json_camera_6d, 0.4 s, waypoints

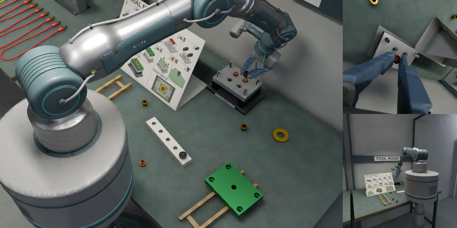R 271 -157 1389, -29 45 85, -80 -59 4, 14. Base. Camera 1156, 0 -62 -79
{"arm": {"position": [0.271, -0.157, 1.389], "rotation": [-0.520, 0.669, -0.530, -0.803, -0.595, 0.038], "gripper": 0.014}, "base": [0.000, 0.000, 0.000]}

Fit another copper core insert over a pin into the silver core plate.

{"arm": {"position": [0.257, -0.139, 1.424], "rotation": [-0.504, 0.678, -0.535, -0.812, -0.582, 0.028], "gripper": 0.000}, "base": [0.000, 0.000, 0.000]}
